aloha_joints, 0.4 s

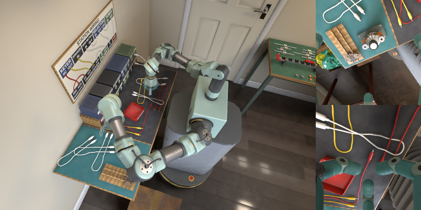R joints 83 38 -71 125 143 -134 -27, 394 -152 133, 0 0 -100, -96 29 0, 24, tips 0 -20 133, 17 10 133, -17 10 133. L joints 120 49 -93 98 -118 136 -89, 458 282 310, 0 0 -100, 0 -100 0, 142, tips 0 82 147, 71 -41 147, -71 -41 147. Torso joints 262. Base. Camera 201 659 1190, 9 -55 -83, -97 -23 5
[2.099, 0.849, -1.620, 1.702, -2.059, 2.370, -1.555, 1.00, 0.000, 0.082, 0.147, 0.071, -0.041, 0.147, -0.071, -0.041, 0.147, 1.441, 0.657, -1.236, 2.182, 2.494, -2.331, -0.466, 0.17, 0.000, -0.020, 0.133, 0.017, 0.010, 0.133, -0.017, 0.010, 0.133, 0.262, 0.000, 0.000, 0.000]

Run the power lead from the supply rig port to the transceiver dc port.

[2.097, 0.850, -1.619, 1.703, -2.059, 2.368, -1.553, 1.00, 0.000, 0.082, 0.147, 0.071, -0.041, 0.147, -0.071, -0.041, 0.147, 1.388, 0.596, -1.220, 2.192, 2.479, -2.373, -1.128, 0.17, 0.000, -0.020, 0.133, 0.017, 0.010, 0.133, -0.017, 0.010, 0.133, 0.263, 0.000, 0.000, 0.000]
